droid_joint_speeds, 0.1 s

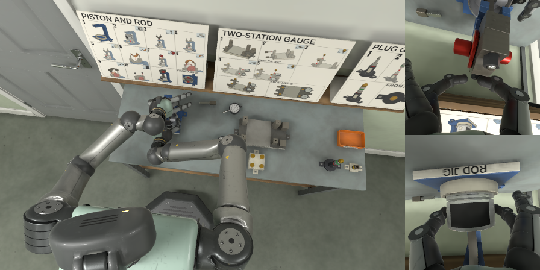R joints 64 5 -121 87 -5 -82 36, 561 59 56, 87 0 -50, 0 100 0, 77, tips 0 -52 145, 23 78 145, 0 43 145, -23 77 145. L joints 30 17 -40 112 -50 -89 11, 600 50 219, 72 1 -69, -10 99 -9, 15, tips 0 17 129, 23 -102 129, 0 -15 131, -23 -102 129. Torso joints 849. Base. Camera 156 -157 1307, 27 3 -96, 12 -99 0

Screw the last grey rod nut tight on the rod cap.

[0.01, 0.01, -0.01, 0.01, 0.01, 0.00, 0.01, 0.51, 0.000, 0.000, 0.000, 0.000, 0.000, 0.000, 0.000, 0.000, 0.000, 0.000, 0.000, 0.000, -0.02, -0.05, 0.02, 0.00, 0.01, -0.05, -0.02, 0.89, 0.000, 0.000, 0.000, 0.000, 0.000, 0.000, 0.000, 0.000, 0.000, 0.000, 0.000, 0.000, 0.000, 0.000, 0.000, 0.00]
